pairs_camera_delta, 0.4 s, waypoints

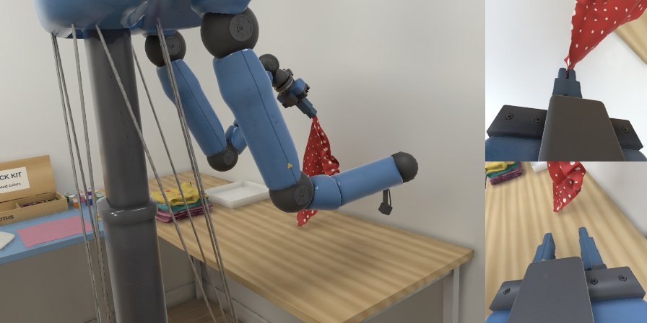R 329 81 1321, -30 30 91, 92 -14 35, 40. L 231 -163 1507, 69 63 37, -67 35 66, 2. Base. Camera 1368, -7 -98 -20

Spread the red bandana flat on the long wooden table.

R: position x=-2 y=-4 z=+7 rotation rx=+0.8 ry=-1.5 rz=+0.0 | L: position x=+2 y=+0 z=+2 rotation rx=+6.1 ry=+5.6 rz=+3.4 grip=+1 | base forward=+0 left=+0 turn_left=+0.0
